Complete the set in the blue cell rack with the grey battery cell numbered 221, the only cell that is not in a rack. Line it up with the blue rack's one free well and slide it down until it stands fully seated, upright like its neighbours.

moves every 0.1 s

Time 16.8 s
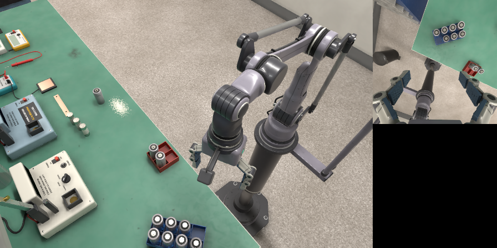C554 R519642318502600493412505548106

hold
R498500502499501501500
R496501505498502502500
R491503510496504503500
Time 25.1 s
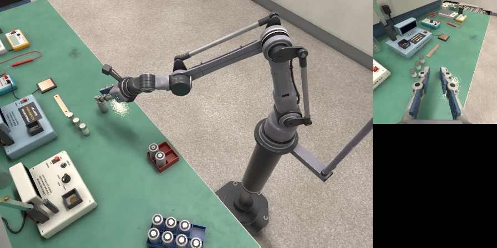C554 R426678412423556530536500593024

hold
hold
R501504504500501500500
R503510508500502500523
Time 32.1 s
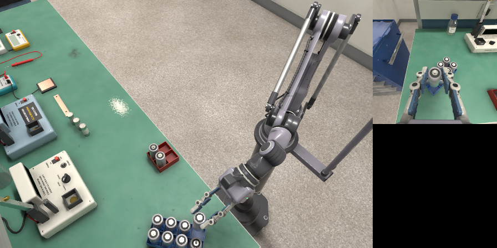C554 R510673304430556455446500584032

R503501497
hold
hold
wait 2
R500504501
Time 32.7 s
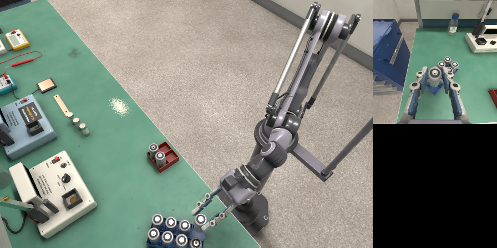C554 R511673303430556455446500584032

R500509501
R499516501
R499523501
R500526501
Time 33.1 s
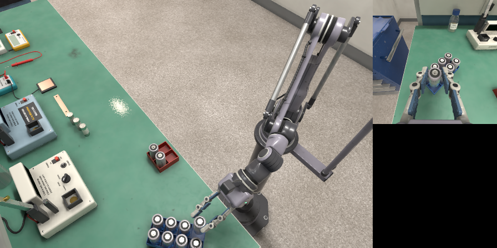C554 R510682304430555455446500584032

R500525500
R500521500
R500517500
R500515500
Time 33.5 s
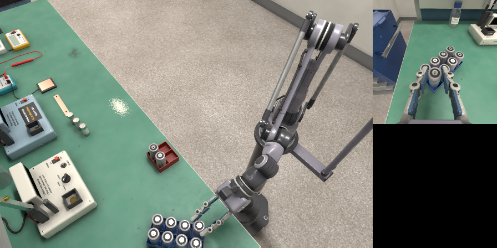C554 R510691304430556455446500584032

R500514500
R500512500
R500511500
R500509500
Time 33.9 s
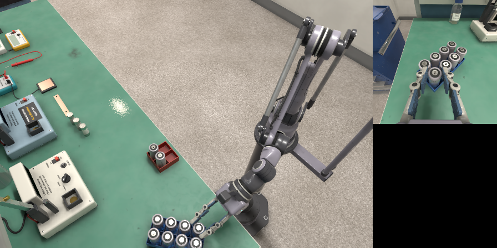C554 R510696303430556455446500584032

R501507501
hold
R500501500
hold
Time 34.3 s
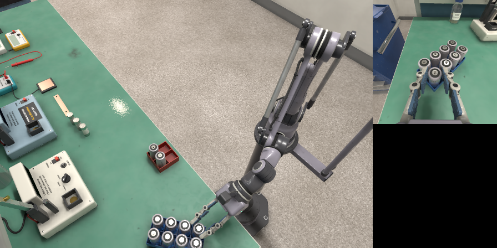C554 R510697303430555455446499584032

hold
R500500500500500500500
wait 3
R500500500500500500510
R500500500500500500509
R500501500500500499500
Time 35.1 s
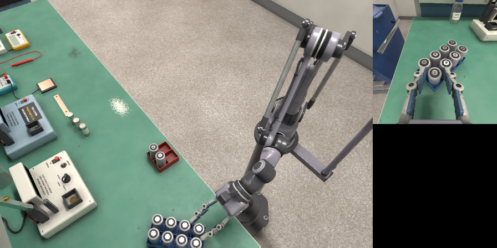C554 R510697303430556455446499584041

hold
hold
R501496501
R502492502
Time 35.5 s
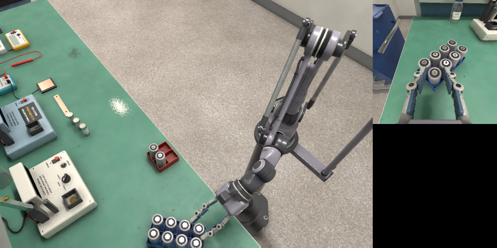C554 R511696304430556455446500584041

R506486504
R511479506500500500536
R518475511
R523474515500500500540
